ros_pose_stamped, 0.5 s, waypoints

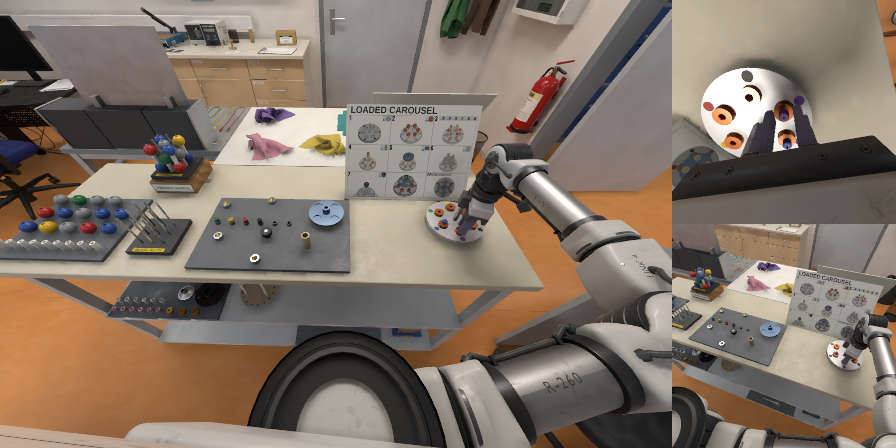R 699 -327 50, 0 0 -100, -95 31 0, 26. Base. Camera 248 6 544, 66 5 -75, 8 -100 0
pose: {position: {x: 0.6985, y: -0.3270, z: 0.0502}, orientation: {x: -0.587, y: 0.810, z: 0.000, w: 0.001}}
gripper: {position: 0.0256}
base: {forward: 0.0000, left: 0.0000, turn_left: 0.000}

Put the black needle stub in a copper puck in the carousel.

pose: {position: {x: 0.6982, y: -0.3008, z: 0.0798}, orientation: {x: -0.587, y: 0.810, z: 0.000, w: 0.001}}
base: {forward: -0.0001, left: -0.0002, turn_left: 0.000}
